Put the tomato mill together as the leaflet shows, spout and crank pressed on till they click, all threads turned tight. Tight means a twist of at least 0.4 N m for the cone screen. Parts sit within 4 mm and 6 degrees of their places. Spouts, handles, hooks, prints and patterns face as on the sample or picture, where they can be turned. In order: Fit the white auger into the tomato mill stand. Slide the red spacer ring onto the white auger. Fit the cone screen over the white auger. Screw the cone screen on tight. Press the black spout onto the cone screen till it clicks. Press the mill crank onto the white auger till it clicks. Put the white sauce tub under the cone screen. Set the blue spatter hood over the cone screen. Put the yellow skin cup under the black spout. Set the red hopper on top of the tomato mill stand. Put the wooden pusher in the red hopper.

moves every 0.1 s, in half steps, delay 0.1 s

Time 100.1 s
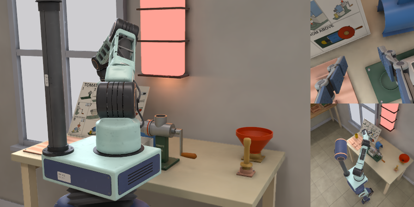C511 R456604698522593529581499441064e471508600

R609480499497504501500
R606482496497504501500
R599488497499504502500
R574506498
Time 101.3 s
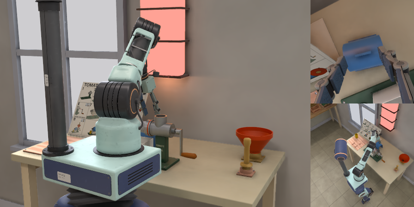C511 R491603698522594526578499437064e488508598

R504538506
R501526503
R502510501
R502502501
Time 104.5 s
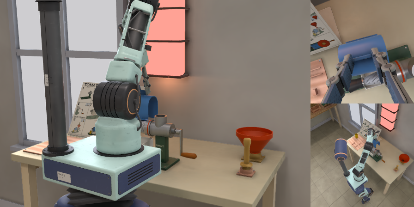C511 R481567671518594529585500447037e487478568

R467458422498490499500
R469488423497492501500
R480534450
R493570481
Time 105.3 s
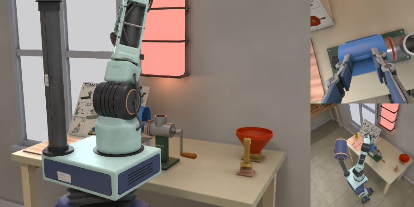C511 R475582656517594529588499452037e485474562

R500528500
hold
hold
hold
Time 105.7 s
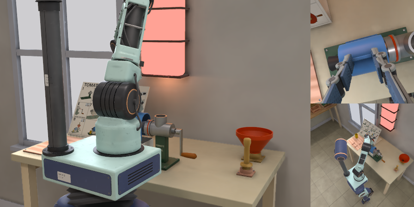C511 R475586656517594529588499452037e485475564

hold
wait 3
R502508501
R502518501
R500522500
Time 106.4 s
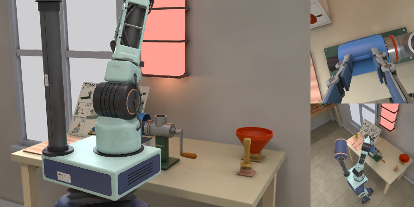C511 R475588657517594529588499452037e485475565

R498518499
R498516499
R500512500
R500508500
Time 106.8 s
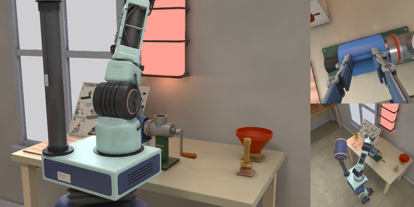C511 R475591657517594529588499452037e485476566

R500502500500500500522
hold
hold
hold
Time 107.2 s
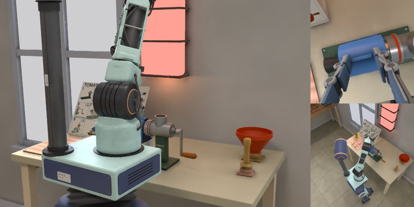C511 R475591657517594529588499452056e485477567

hold
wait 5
R501502498
hold
R500500500
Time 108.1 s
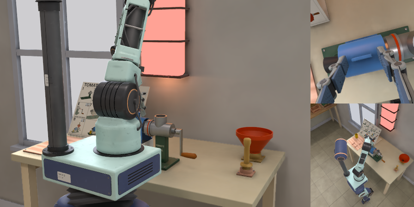C511 R475592657517594529588499452059e485477567

hold
hold
R500478500
R495458502500498500500
R468456511500492500500
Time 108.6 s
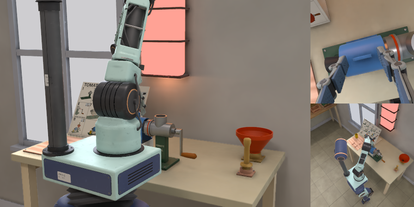C511 R475587657517594529588499453059e485475564

R439466524500484500500
R416492535500478500500
R404518538500474500500
R404534538500474500500
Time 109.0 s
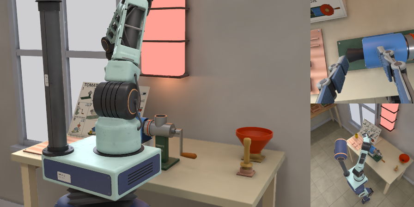C511 R461584662513594531593499464059e483477567

R403538540502474501500
R405540541502474501500
R406544539502472501500
R408546538502472501500
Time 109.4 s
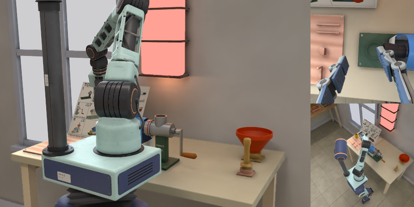C511 R438594672506594533599498486059e477488583

R412546535502474501500
R431536527502480501500
R451526519501486503500
R477512511
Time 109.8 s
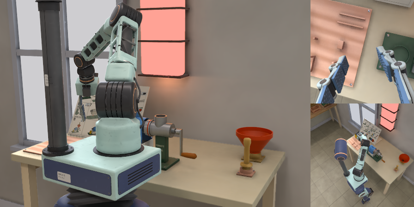C511 R422602678501594533600499501059e471497593

R494504504502498501500
hold
hold
hold
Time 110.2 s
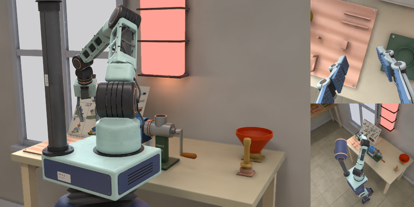C511 R421602678500594534600499502059e470498593

hold
B500502500
B502506500
B504512500
B507517500
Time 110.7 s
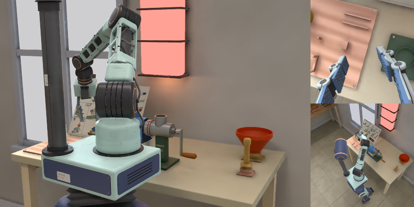C511 R420602679500594534600499502059e469498595

B508523500
B510528500
B511531500
B512533500
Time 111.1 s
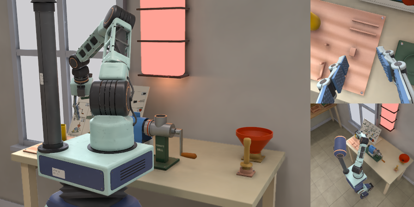C511 R413602688500594534600499502059e462498605

B512534500
B513535500
B512534500
B511532500
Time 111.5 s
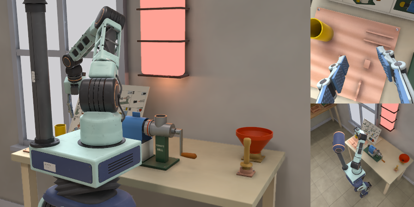C511 R404602701500594534600499502059e452498618

B510529500
B509525500
B507520500
B505514500
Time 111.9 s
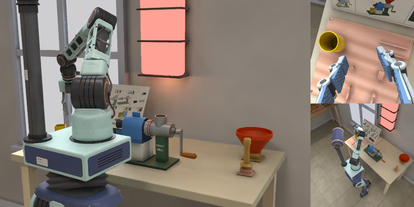C511 R396603711500594534600499502059e446498625

B503508500
hold
hold
hold
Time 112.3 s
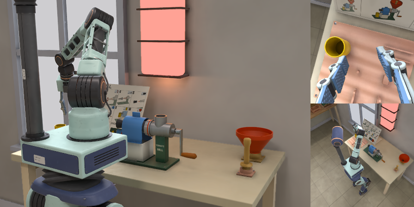C511 R394602714500594534600499502059e443498629

hold
R486506506500496500500
R472512513500492500522
R452520521500486500500
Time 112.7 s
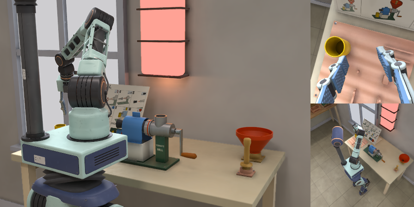C511 R392603715499594534600499504059e442500630

R438524528500482500500
R435536529500482500500
R443542526500484500500
R461540521502490501500
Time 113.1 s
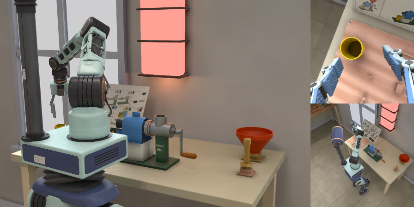C511 R381608720496594533599499515081e437508636

R483532512502496501500
R496518505
R499506502
hold
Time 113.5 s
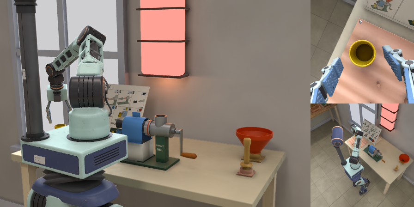C511 R376615723494594533598499520081e433515639

hold
hold
R501512503
R500524504
R499540506
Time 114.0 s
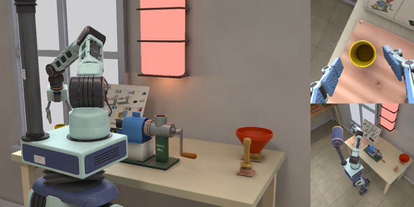C511 R376617723494594533598499520081e433517640

R498544508
R499540506
R498530504
R499518502
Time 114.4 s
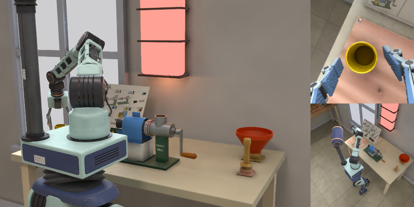C511 R375626724494594533598499520081e431522642

R501508503
hold
hold
R500500500500500500472
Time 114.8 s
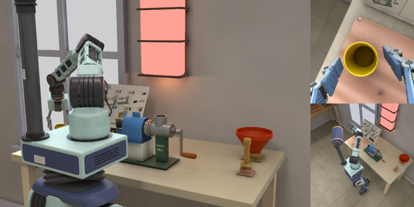C511 R375627725494594533598499520081e431523642

hold
hold
hold
hold
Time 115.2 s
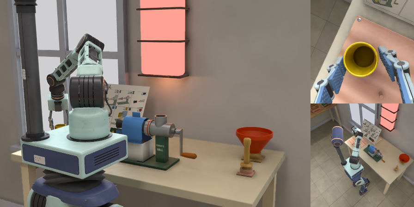C511 R375627725494594533598499520059e431523642

hold
hold
R500500500500500500495
hold
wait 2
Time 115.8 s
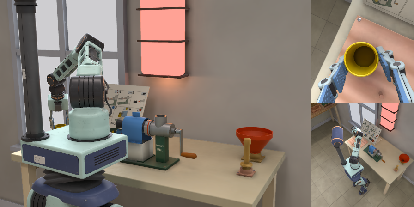C511 R376627725494594533598499520056e431523642

hold
R500480500
R501460498
R515446487500512500500
R531448473500524500500
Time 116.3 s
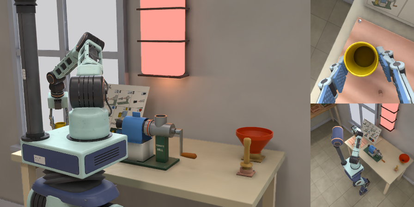C511 R376623725494594533598499520056e432520641

R542468465500530500500
R546490460498534499500
R549500459498536499500
R548500456500538500500
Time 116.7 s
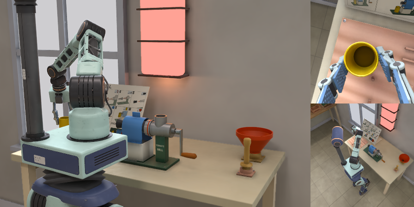C511 R385616717502594534600499495056e433506634

R547502458500536500500
R549502459498536499500
R550502460498538499500
R549502459498536499500
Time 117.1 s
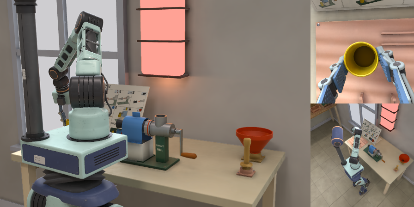C511 R396616708512594533594500467056e433498629

R545504457498536499500
R547504458498536499500
R550504457498536499500
R549504459498536499500
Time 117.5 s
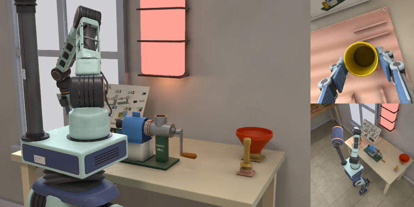C511 R405617699519594529584500445056e432495626

R547504458498536499500
R546504460500536500500
R549506459500538500500
R548506456498536499500
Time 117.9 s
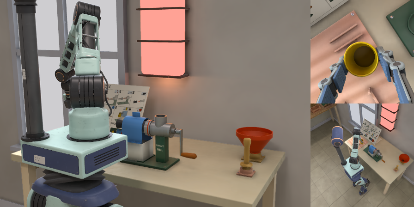C511 R417618689527594522563500422056e433490622

R548506456498536499500
R549506459498536499500
R550506460498536499500
R549508459498534499500
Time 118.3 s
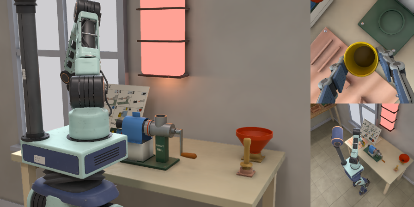C511 R428619680532594513540499408056e434488619

R552508465501528498500
R556510472500522500500
R561510479500514500500
R560510487
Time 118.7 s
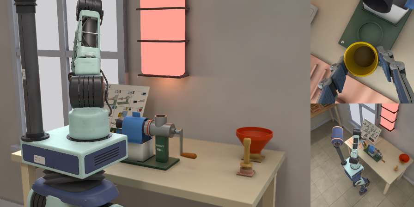C511 R439621673534594507521500402056e438486618

R554510490
R546508493
R524504496
hold
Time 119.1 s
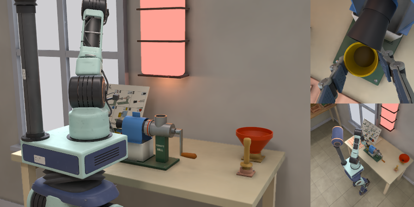C511 R450623671534594506520500402056e441486618

hold
R500500500
hold
hold
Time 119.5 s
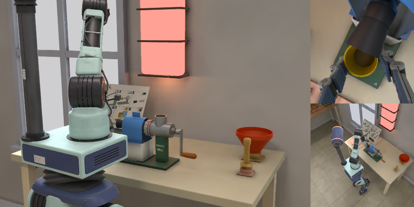C511 R451623671534594507520500402056e441486618

R500504500
R500510500
R500514500
R500512500
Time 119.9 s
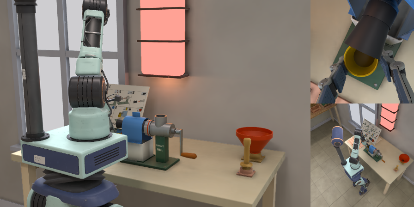C511 R451625671534594506520499402056e441487619

R500506500
R500502500500500500514
hold
hold
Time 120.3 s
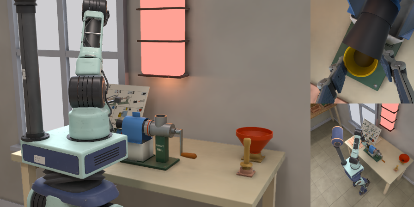C511 R451626671534594506520499402069e441488620

hold
hold
hold
R484484501
R469464500
